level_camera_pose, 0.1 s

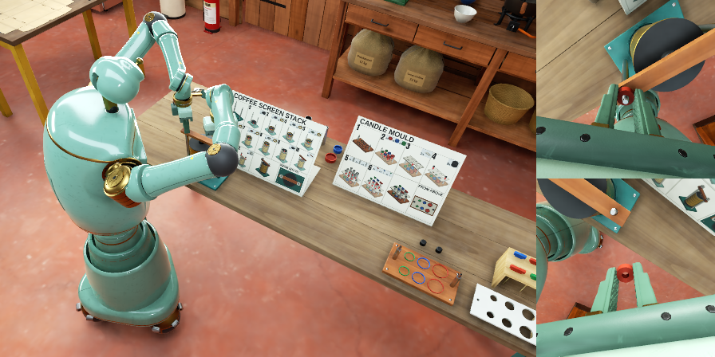R -98 1034 1097, 0 100 0, 96 0 28, 21. L -242 1081 1236, 1 100 1, 27 0 -96, 21. Base. Camera 1290, 5 74 67, 100 -7 0
R476758524500600500596500528021 L439770559501600501527500404021 B500500500

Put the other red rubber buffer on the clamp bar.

R475758524500600500596500528001 L439771559501600500527500404001
